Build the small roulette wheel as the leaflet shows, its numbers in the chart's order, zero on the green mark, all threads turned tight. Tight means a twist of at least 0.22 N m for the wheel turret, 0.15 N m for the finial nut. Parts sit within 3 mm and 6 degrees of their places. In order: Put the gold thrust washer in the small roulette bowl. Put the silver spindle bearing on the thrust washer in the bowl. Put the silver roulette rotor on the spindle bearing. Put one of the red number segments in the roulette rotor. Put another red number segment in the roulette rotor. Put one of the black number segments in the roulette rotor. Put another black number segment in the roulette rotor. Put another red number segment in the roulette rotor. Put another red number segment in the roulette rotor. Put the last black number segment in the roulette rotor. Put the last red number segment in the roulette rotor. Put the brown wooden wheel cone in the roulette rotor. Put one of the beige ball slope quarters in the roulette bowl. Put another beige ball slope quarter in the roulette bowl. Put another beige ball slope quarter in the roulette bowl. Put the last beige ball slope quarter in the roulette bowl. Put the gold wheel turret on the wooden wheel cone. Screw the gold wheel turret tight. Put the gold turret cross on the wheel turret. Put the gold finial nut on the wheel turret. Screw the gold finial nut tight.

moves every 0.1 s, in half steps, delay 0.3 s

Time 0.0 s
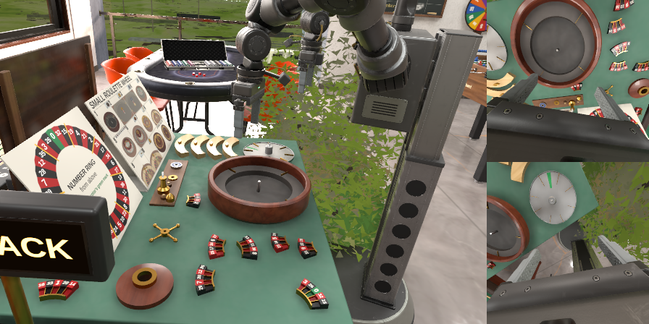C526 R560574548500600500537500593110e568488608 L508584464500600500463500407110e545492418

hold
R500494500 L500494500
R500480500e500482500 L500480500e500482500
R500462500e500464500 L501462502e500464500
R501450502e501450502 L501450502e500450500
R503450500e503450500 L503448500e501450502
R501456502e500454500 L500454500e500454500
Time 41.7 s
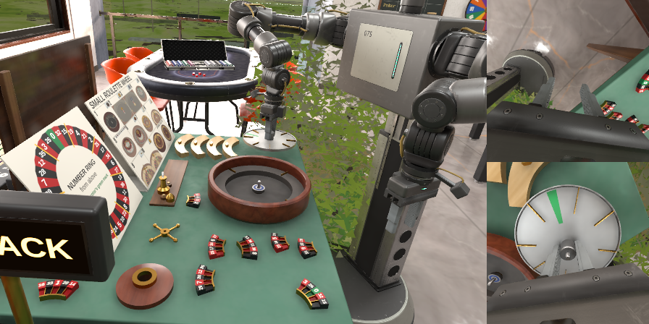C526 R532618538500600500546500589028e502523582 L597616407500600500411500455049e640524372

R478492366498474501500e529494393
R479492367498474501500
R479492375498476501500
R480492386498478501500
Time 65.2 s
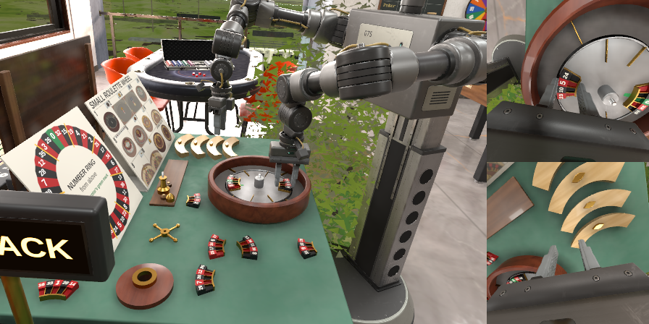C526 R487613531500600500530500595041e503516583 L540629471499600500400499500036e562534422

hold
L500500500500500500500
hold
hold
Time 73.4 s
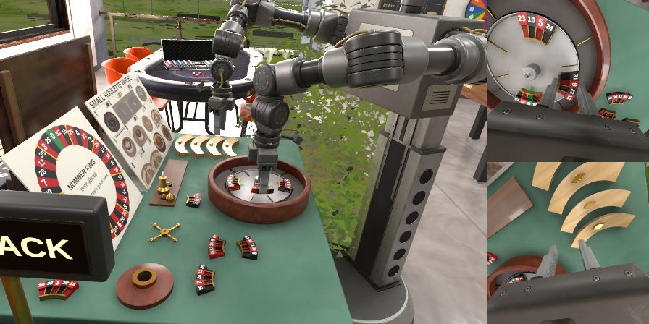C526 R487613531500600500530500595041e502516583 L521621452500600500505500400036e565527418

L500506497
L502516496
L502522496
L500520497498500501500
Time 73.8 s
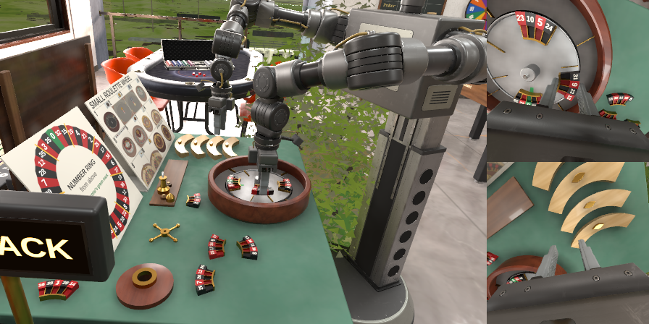C526 R487613531500600500530500595041e502516583 L522622452500600500505500400036e565528418

L500516500
L501512502
L501508504
L501506504
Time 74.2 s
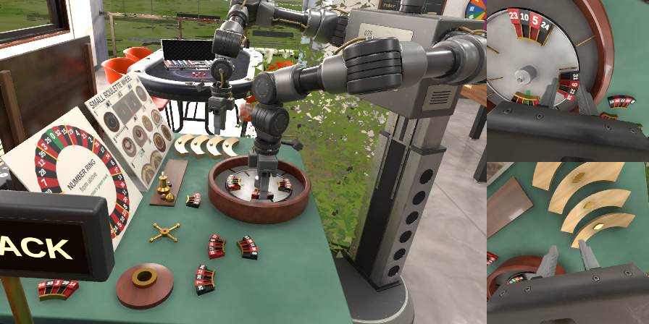C526 R487613531500600500530500595041e502516583 L522626451500600500505500400036e565530418

L500506503
hold
L502504499
L502504499
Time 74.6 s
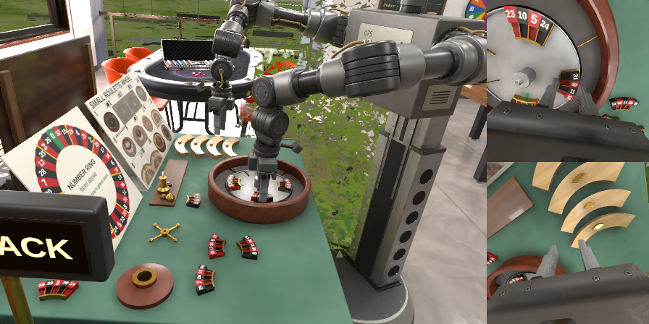C526 R487613531500600500530500595041e502516583 L522628452500600500505500400036e564531418

hold
hold
hold
L500500500500500500513
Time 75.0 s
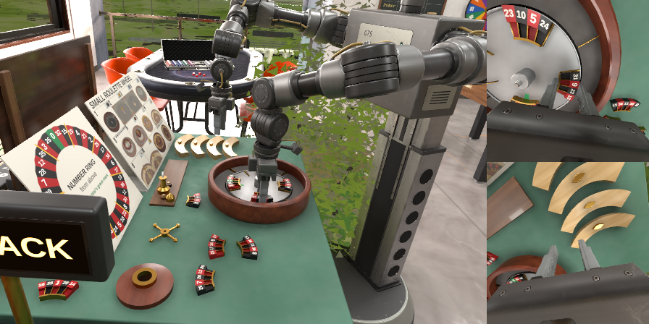C526 R487613531500600500530500595041e502516583 L522629452500600500505500400036e564532418

hold
hold
hold
hold
L500498500
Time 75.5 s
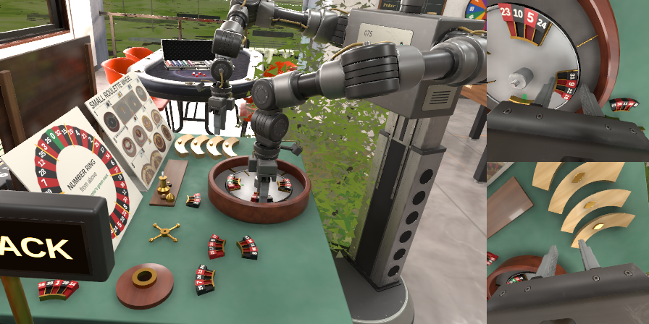C526 R487613531500600500530500595041e502516583 L522629451500600499505499400048e564532418

hold
hold
hold
L500500497
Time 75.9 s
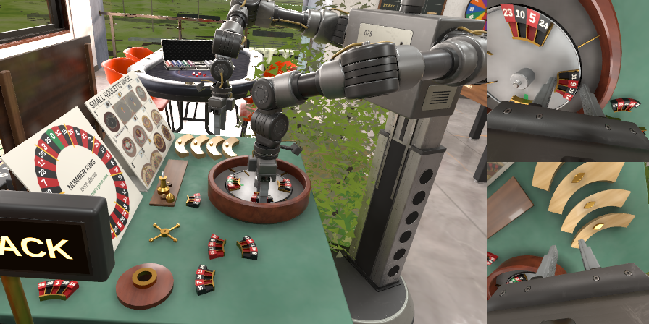C526 R487613531500600500530500595041e502516583 L522629452500600500505500400049e564532418

L502500496
L501500494
L501500494
hold
L500500497
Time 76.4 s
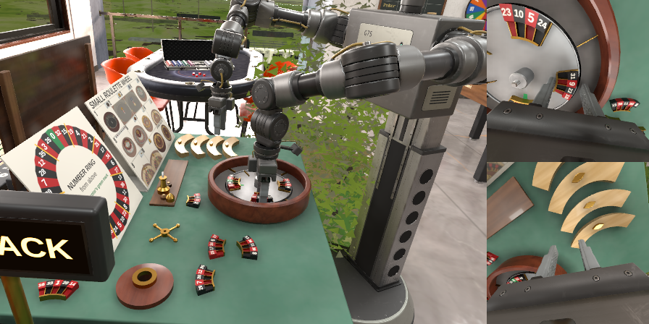C526 R487613531500600500530500595041e502516583 L522629452500600500505500400049e564532418

hold
hold
L501500502
L500500503
hold
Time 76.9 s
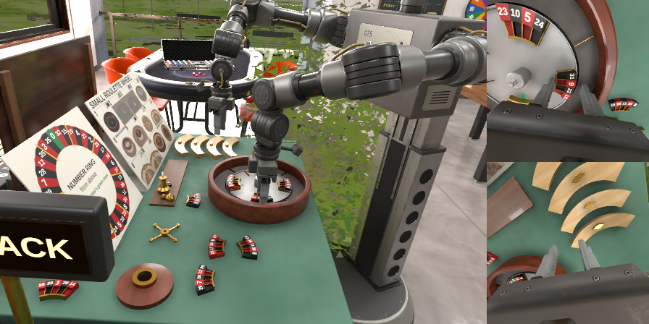C526 R487613531500600500530500595041e502516583 L522629451500600500505500400049e565532417

L500498503
hold
hold
hold
L500492500
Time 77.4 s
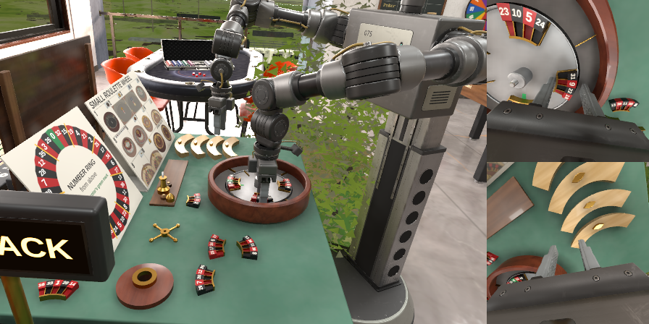C526 R487613531500600500530500595041e502516583 L522629451500600500505500400049e565532418

L500482500
L500464497500502500500
L500452493500508500500
L493446473500526500500e509450489
L491454453499546498500
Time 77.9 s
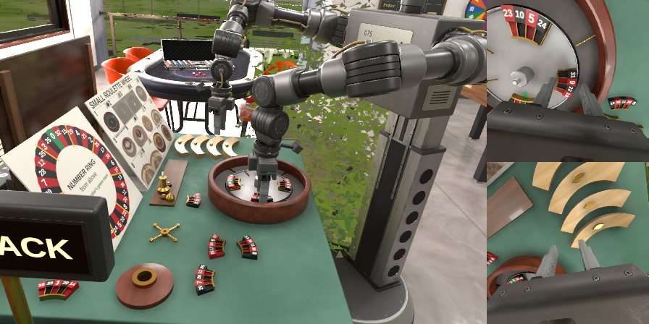C526 R487613531500600500530500595041e502516583 L522627451500600500505500400049e565531418

L484466426499568498500
L481478411502584499500
L477490396502596499500
L477498391500602500500
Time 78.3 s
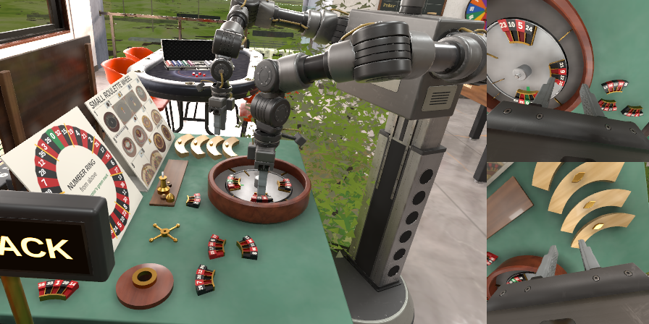C526 R487613531500600500530500595041e503516583 L520617445500600499483499401049e566523415

L477508399498598501500
L479518409498588501500e501522494
L483530428498570501500e498534497
L490540448500550500500e496542498
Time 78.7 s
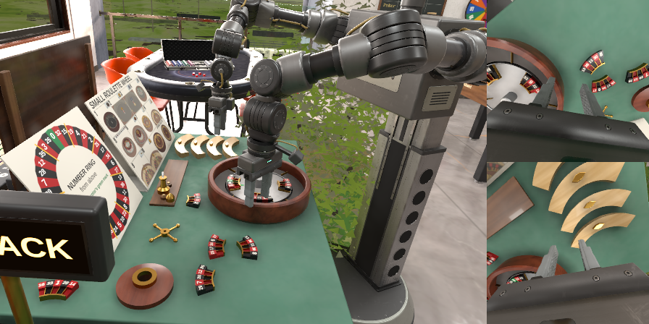C526 R487613531500600500530500595041e503516583 L516615427500600500433500426049e569518412

L495542472500528500500e495542503
L499540488500514500500
L499528498498504501500
L500518500
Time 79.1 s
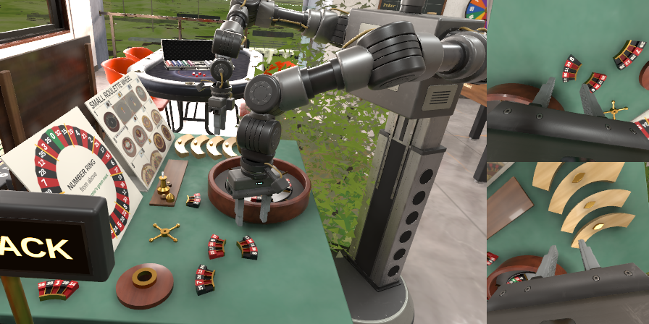C526 R487613531500600500530500595041e502516583 L513622411500600500405500469049e569523411

hold
hold
hold
L500506500
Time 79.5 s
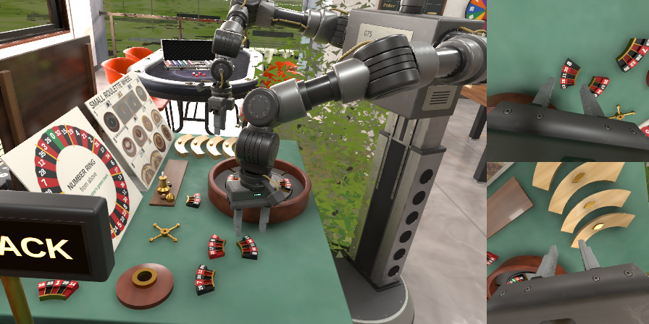C526 R487613531500600500530500595041e502516583 L513627411500600500404500472049e568529412

L500514500
L499526498
L498536497
L499540496
L500534497
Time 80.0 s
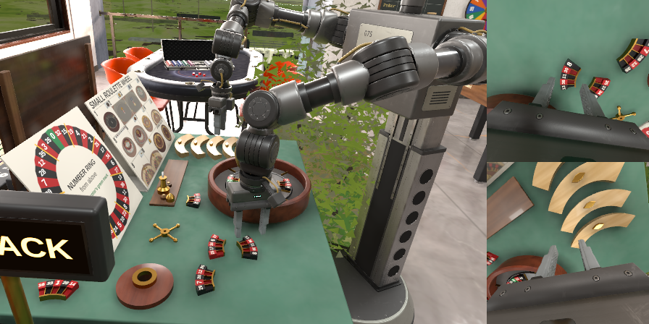C526 R487613531500600500530500595041e502516583 L513628411500600500404500472049e568530412

L500526500
L500516500
L500508500
hold
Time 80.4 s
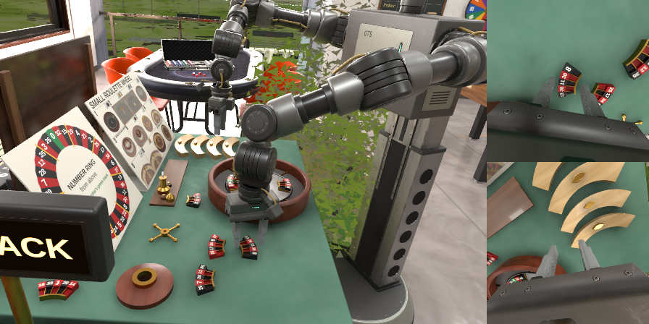C526 R487613531500600500530500595041e502516583 L513635410500600500404500472049e567536414

hold
hold
L500500500500500500460
L500500500500500500460
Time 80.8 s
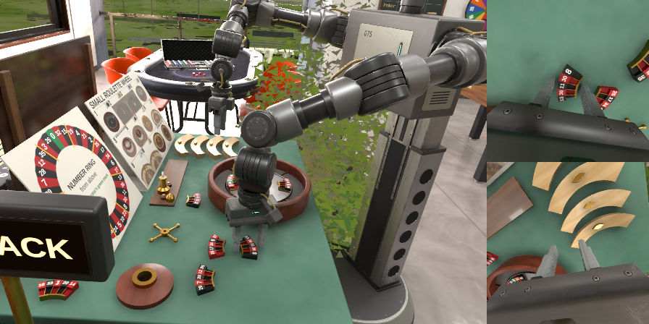C526 R487613531500600500530500595041e502516583 L513638410500600500404500472049e567537414

L500500500500500500460
L500498500500500500460
L501498502500500500490
L501498502500500500490
L500496500500500500490
L500486500
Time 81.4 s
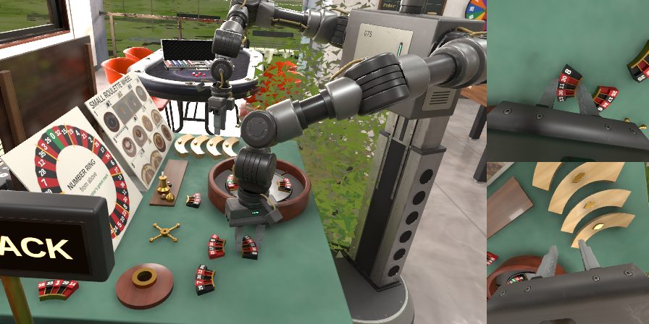C526 R487613531500600500530500595041e502516583 L512638410500600500404500472036e567537414

L500470500
L501450502
L504434512500496500500
L509422530500494500500
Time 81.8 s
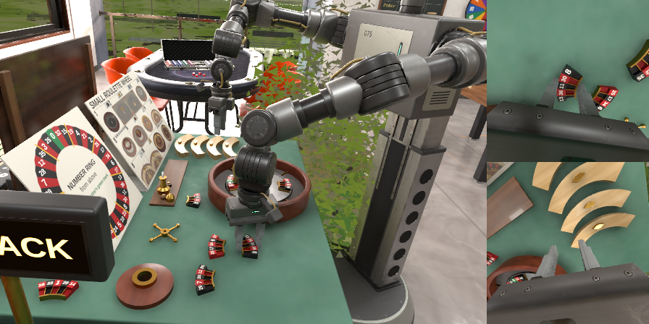C526 R487613531500600500530500595041e502516583 L512637410500600500404500472036e567537414

L517424559502490499500
L527436586502484499500
L535456610500480497500
L538476625499478498500
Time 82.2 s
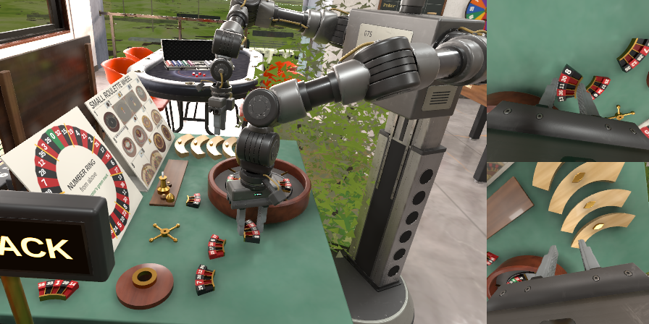C526 R487613531500600500530500595041e502516583 L513625413499600500405499470036e569528411

L539490634500476500500
L539496637502474499500e475490537
L539500637502474499500e467490550
L540500636502474499500e462496564
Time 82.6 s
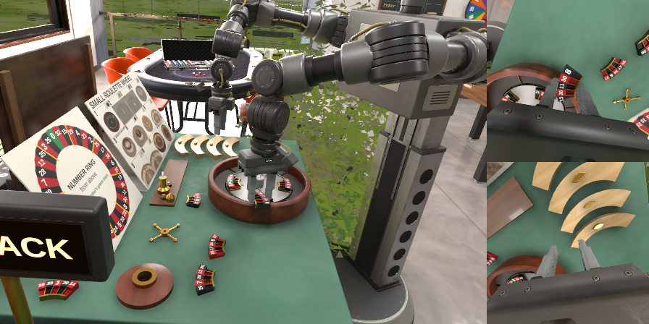C526 R487613531500600500530500595041e502516583 L519615432500600499409500458036e570522410

L541504633502476499500e464506563
L536506622502478499500e463494573
L530508604500480500500e469496566
L524512581500484500500e475506557
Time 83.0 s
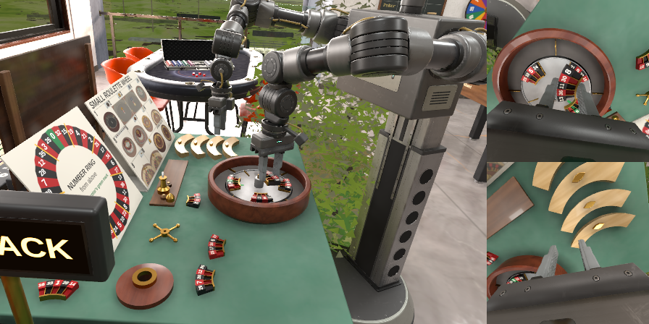C526 R487613531500600500530500595041e502516583 L526615456500600500417500445036e564521419

L519520558500490500500e482520540
L510526532502494499500e489522523
L505528514
L501522504
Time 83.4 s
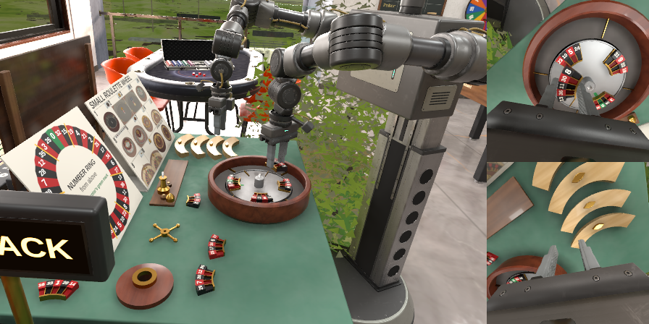C526 R487613531500600500530500595041e503516583 L532616479500600499426500433036e558521432

L501514502
hold
L500500500
hold
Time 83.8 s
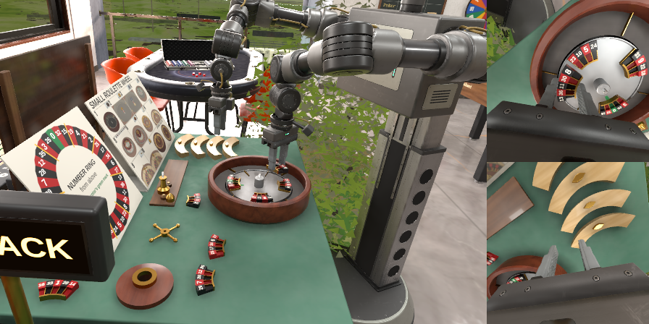C526 R487613531500600500530500595041e502515583 L534621485501600500428501430036e556525435

hold
L503508500
L503516500500500503500
L504522502
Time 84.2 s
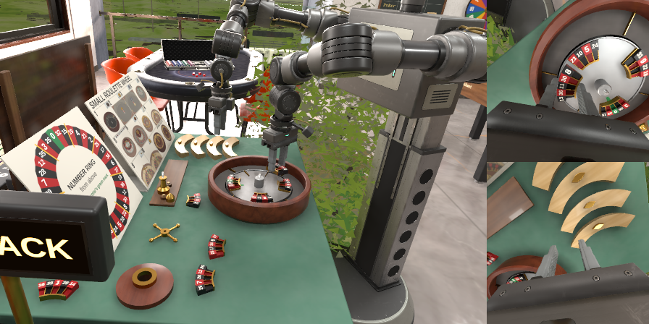C526 R487613531500600500530500595041e502515583 L534622485501600500428500430036e556526435

L503520500
L502516499
L500512500
L499508498
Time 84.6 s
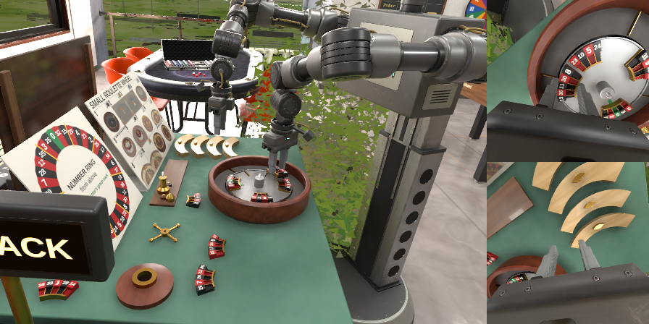C526 R487613531500600500530500595041e502515583 L535625485499600500428500430036e556528435

L498506497
L498506497
L499506498
L500504500
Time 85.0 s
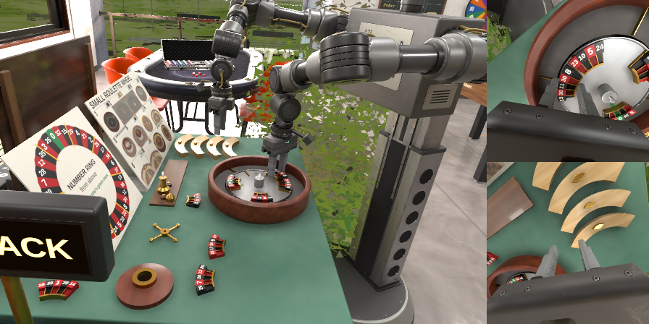C526 R487613531500600500530500595041e502515583 L535628485499600500428500430036e556530436

L501502502
hold
hold
hold
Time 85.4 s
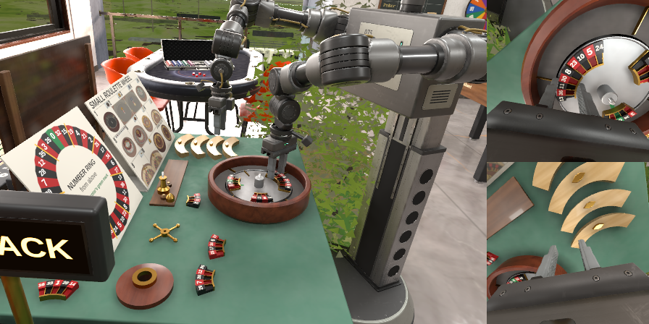C526 R487613531500600500530500595041e502515583 L534629484499600500428500430036e556531436

L500500500500500500513
hold
hold
hold
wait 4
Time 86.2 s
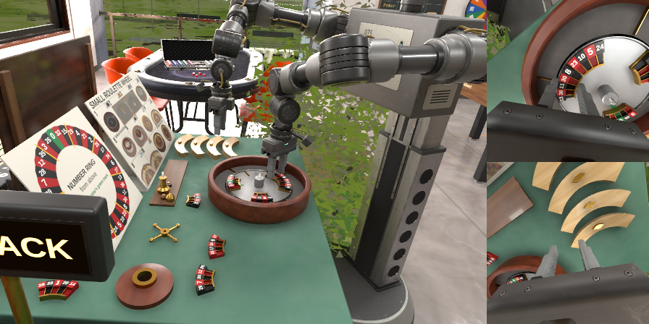C526 R487613531500600500530500595041e502515583 L534629485499600500428499430045e556531436

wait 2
L500494500
L500486500
L502470499
L503458500
L501450502
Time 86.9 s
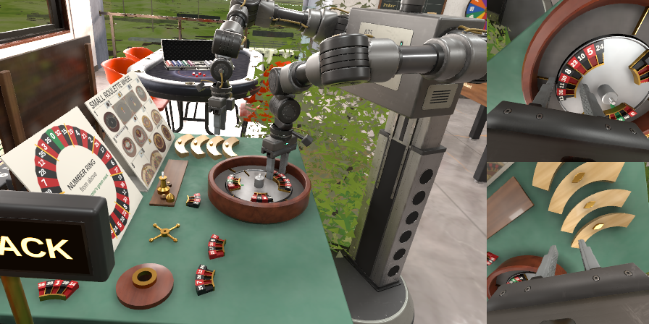C526 R487613531500600500530500595041e502515583 L534628485499600500428499430049e556531436

L500454500e503462498
L500464500e503466500
L502476499
hold
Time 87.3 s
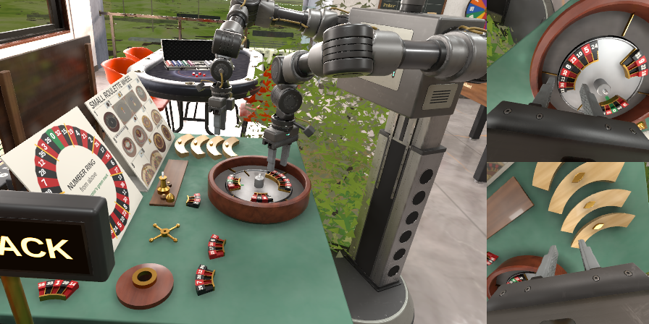C526 R487613531500600500530500595041e502515583 L535620485499600500428499430049e557526435

L500496500
hold
hold
B500500503
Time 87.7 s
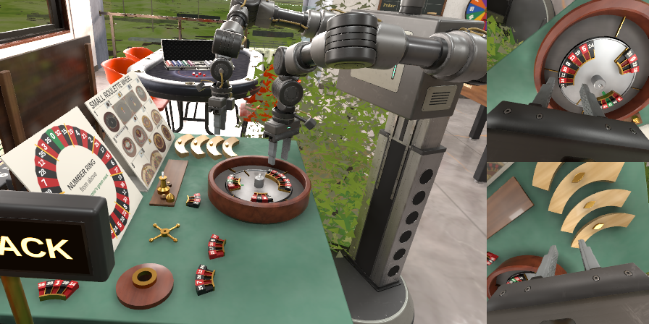C526 R487613531500600500530500595041e503516583 L535616485499600500428499430049e557521434

B500500510
B500500522
L502500496 B500500535
R501500494 B500500546
B500500555
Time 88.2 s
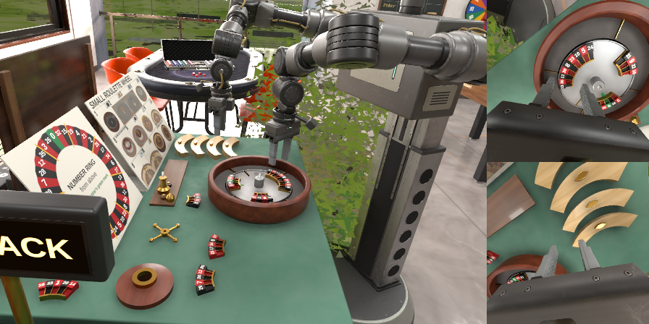C526 R487613528500600500528500596041e502516582 L535616483499600500430499429049e558521434

R502498496 B500500564
R502498499 B500500571
R502498499500498500500 L502500499 B500500575
B500500579
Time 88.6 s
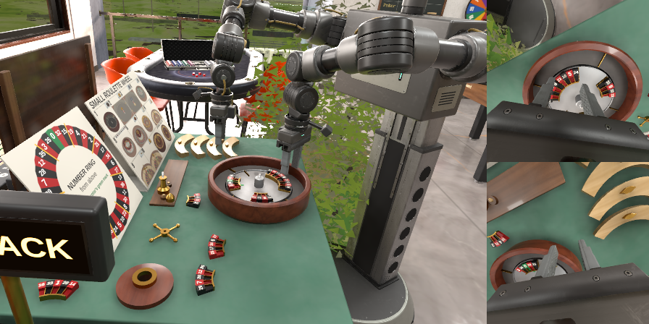C526 R489613507500600500515500599041e497516564 L544616469499600500440499420049e571521425

R502500499 B500500581
B500500580
B500500577
B500500574
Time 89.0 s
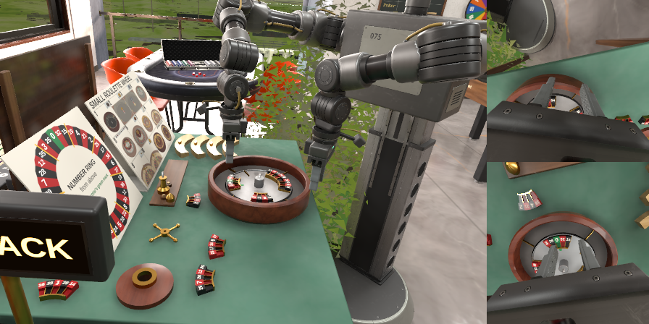C526 R499613474500600500491500600041e494516533 L560616449500600500460500409049e596521413

B500500568
B500500560
B500500551
R497500502 L498498501 B500500541
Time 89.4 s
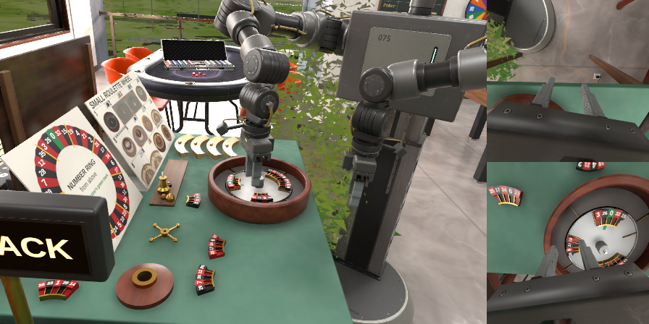C526 R514613448500600500472500596041e497516500 L578616436499600500478500402049e625521406

B500500531
B500500519
R500498503 L498500501 B501500507
R498498504 L497500502 B507500501
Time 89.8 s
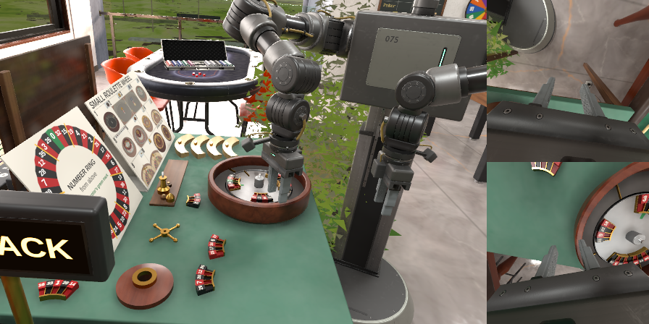C526 R530613428500600500456500590041e504516479 L596616427499600500495500400049e645521406

R497500502 B517500500
R496502498500502500500 B528500500
L499504491502500499500 B539500500
R500504493 L500504493 B549500500
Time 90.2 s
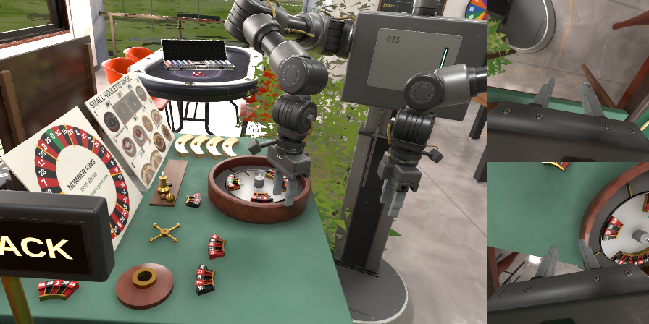C526 R531612425500600500454500589041e505516474 L597616426499600499497499400049e649521406

B556500500
B561500500
B565500501
B568500501
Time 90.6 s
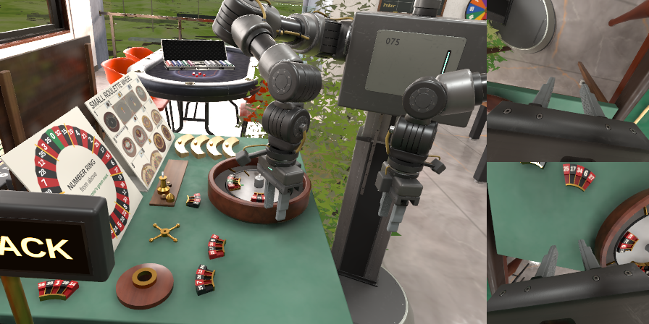C526 R525612412500600500455500589041e499516460 L591616412500600499497499400049e642521391

B566500501
B564500500
B559500500
B552500500
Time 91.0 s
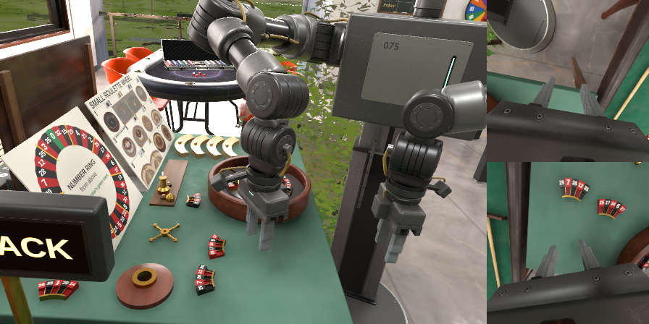C526 R513613383500600500455500589041e489516434 L579616383500600500498500400049e632521367

B543500501
B534500501
B523500500
B511500500
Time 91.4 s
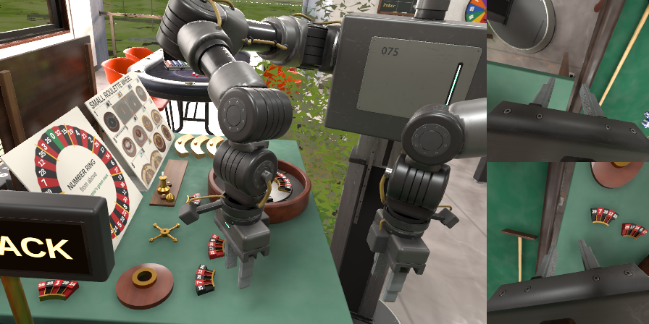C526 R505613363500600500455500589041e479516411 L571616363500600500498500400049e622521343

B503500497
B500500491
B499500482
B500500473
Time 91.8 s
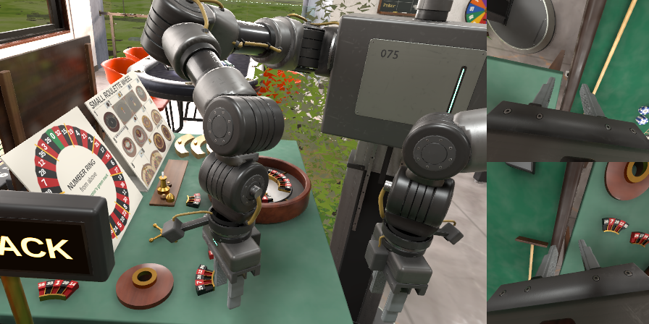C526 R501613352500600500454500589041e475516401 L567616353500600500498500400049e618521334

R496502501 B500500465
L496500501 B500500457
B500500449
R500498503 B500500443
